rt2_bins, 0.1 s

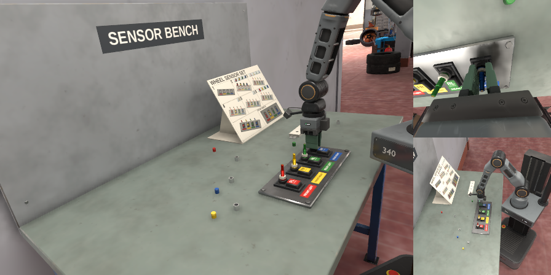R 194 -310 44, 0 1 -100, -87 -50 0, 17. Base. Camera 794 404 435, -28 -90 -34, -93 34 -13

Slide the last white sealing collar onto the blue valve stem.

0 128 128 128 128 128 128 183 128 128 128
